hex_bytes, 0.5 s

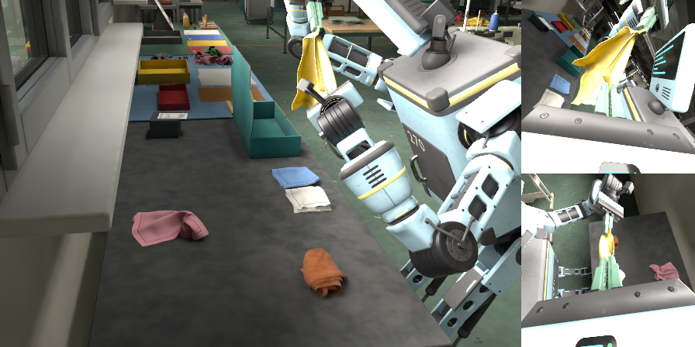R 138 178 1318, 9 73 -68, -97 -9 -23, 3. L 161 309 1174, 2 0 100, 78 -63 -1, 2. Base. Camera 710, 1 40 92, 100 -2 0

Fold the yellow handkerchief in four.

6D19AF98879B83C7F5F5A8CC6A76649A45EFA8DF9E800800800
